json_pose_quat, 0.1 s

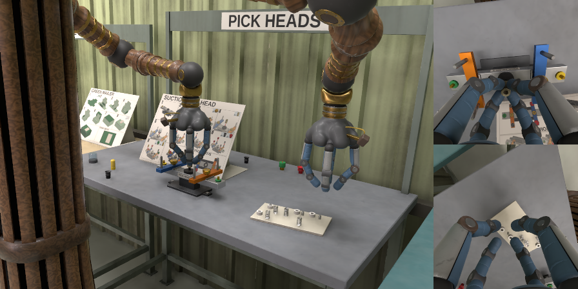R 446 -554 139, 0 0 -100, -32 95 0, 32, tips 0 -26 179, 27 0 179, 0 26 179, -26 0 179. L 420 -80 107, 0 0 -100, -64 77 0, 12, tips 0 16 178, 16 0 179, 0 -15 179, -15 0 179. Base. Camera -524 -940 507, 76 60 -26, 63 -78 3
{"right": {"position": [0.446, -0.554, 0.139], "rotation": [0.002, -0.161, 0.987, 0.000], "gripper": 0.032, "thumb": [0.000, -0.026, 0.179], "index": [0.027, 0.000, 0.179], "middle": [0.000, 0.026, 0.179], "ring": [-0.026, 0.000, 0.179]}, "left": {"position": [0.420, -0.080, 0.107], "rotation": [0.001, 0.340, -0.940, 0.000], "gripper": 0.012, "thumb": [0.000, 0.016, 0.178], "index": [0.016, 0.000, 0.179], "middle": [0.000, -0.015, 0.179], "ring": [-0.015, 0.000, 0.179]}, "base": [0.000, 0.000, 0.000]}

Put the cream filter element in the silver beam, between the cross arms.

{"right": {"rotation": [0.002, -0.162, 0.987, -0.001]}, "left": {"position": [0.418, -0.080, 0.099], "gripper": 0.000, "thumb": [0.000, 0.012, 0.176], "index": [0.006, 0.000, 0.174], "middle": [0.000, -0.007, 0.174], "ring": [-0.006, 0.000, 0.174]}}
